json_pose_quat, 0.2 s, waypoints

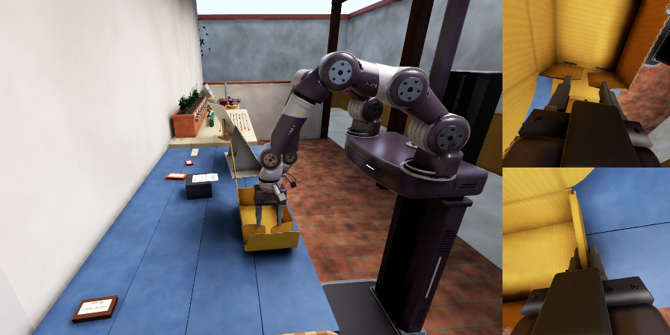R 492 -133 816, 54 -1 -84, 2 -100 3, 15. L 482 118 872, 1 0 -100, -100 -2 -1, 55. Base. Camera 582 788 1344, -6 -92 -39, -100 7 -1
{"right": {"position": [0.492, -0.133, 0.816], "rotation": [0.010, 0.959, 0.015, 0.283], "gripper": 0.015}, "left": {"position": [0.482, 0.118, 0.872], "rotation": [0.002, -0.713, 0.701, -0.005], "gripper": 0.055}, "base": [0.000, 0.000, 0.000]}

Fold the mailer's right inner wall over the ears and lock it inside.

{"right": {"position": [0.493, -0.135, 0.803], "rotation": [0.012, 0.957, 0.017, 0.290], "gripper": 0.010}, "left": {"position": [0.481, 0.118, 0.864], "rotation": [-0.001, -0.716, 0.698, 0.002], "gripper": 0.056}}
